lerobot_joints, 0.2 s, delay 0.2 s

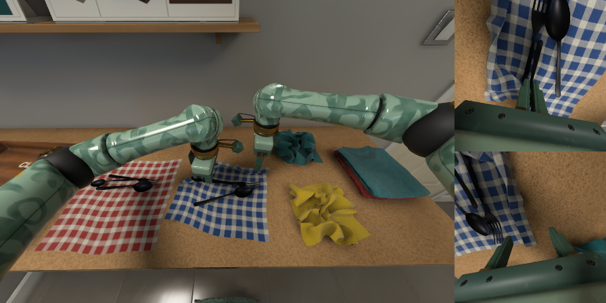R joints 104 27 -95 92 122 -101 15, 541 -104 876, 0 2 -100, 99 -15 0, 70. L joints 84 21 -75 104 120 -128 26, 472 58 860, 0 1 -100, -99 15 0, 5. Torso joints 230. Base. Head 0 46. Camera 195 0 1265, 70 0 -72, 0 -100 0
{"right_j1.pos": 103.9, "right_j2.pos": 26.6, "right_j3.pos": -95.5, "right_j4.pos": 91.7, "right_j5.pos": 122.3, "right_j6.pos": -101.1, "right_j7.pos": 14.8, "right_grip.pos": 64, "left_j1.pos": 83.8, "left_j2.pos": 21.1, "left_j3.pos": -74.6, "left_j4.pos": 103.7, "left_j5.pos": 120.1, "left_j6.pos": -128.4, "left_j7.pos": 25.8, "left_grip.pos": 4, "t1.pos": 230.0, "forward.pos": 0.0, "left.pos": 0.0, "turn_left.pos": 0.0, "pan.pos": 0.0, "tilt.pos": 45.8}

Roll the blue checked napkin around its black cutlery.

{"right_j1.pos": 103.9, "right_j2.pos": 26.6, "right_j3.pos": -95.5, "right_j4.pos": 91.7, "right_j5.pos": 122.3, "right_j6.pos": -101.1, "right_j7.pos": 14.9, "right_grip.pos": 64, "left_j1.pos": 81.6, "left_j2.pos": 21.1, "left_j3.pos": -75.6, "left_j4.pos": 104.7, "left_j5.pos": 116.9, "left_j6.pos": -126.7, "left_j7.pos": 27.6, "left_grip.pos": 5, "t1.pos": 230.0, "forward.pos": -0.1, "left.pos": -0.1, "turn_left.pos": 0.0, "pan.pos": 0.1, "tilt.pos": 45.7}
